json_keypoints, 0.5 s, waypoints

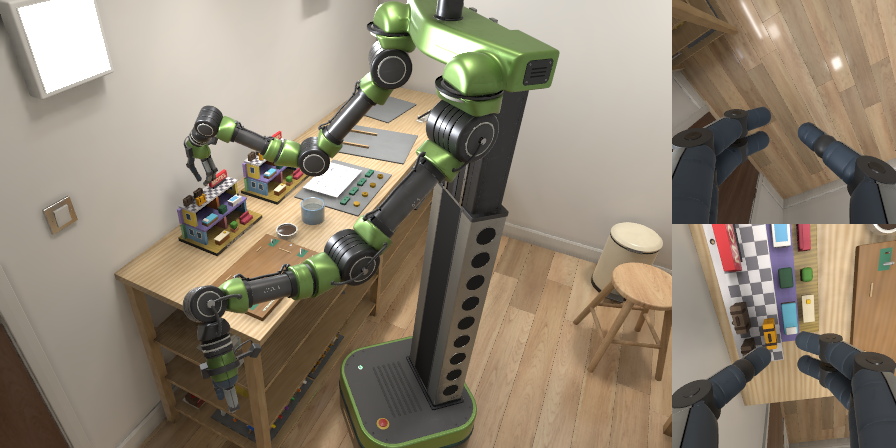R 655 -410 1092, -2 2 -100, -69 73 3, 21, tips 0 -20 145, 12 18 146, -12 19 146. L 675 440 1042, 0 0 -100, -19 98 0, 23, tips 0 21 146, 12 -20 147, -12 -20 146. Base. Camera 648 1135 2000, -23 -77 -59, -96 28 1
{"right": {"points": [657.2, -412.4, 1211.8, 669.0, -425.2, 1091.3, 640.8, -395.5, 1092.4], "thumb": [0.0, -19.7, 145.1], "index": [11.5, 18.2, 146.2], "middle": [-11.5, 18.6, 146.3]}, "left": {"points": [675.0, 440.1, 1162.5, 670.8, 461.4, 1042.5, 679.1, 419.0, 1042.4], "thumb": [0.0, 20.8, 145.7], "index": [11.5, -19.6, 146.8], "middle": [-11.5, -19.6, 146.3]}, "base": [0.0, 0.0, 0.000]}

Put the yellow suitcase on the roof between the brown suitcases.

{"right": {"points": [608.7, -396.7, 1228.8, 620.4, -409.3, 1108.3, 591.9, -379.7, 1109.4], "thumb": [0.0, -19.1, 145.2], "index": [11.5, 18.2, 146.1], "middle": [-11.5, 18.8, 146.2]}, "left": {"points": [674.3, 440.2, 1162.8, 670.2, 461.6, 1042.8, 678.6, 419.1, 1042.8]}, "base": [0.0, -0.1, 0.000]}
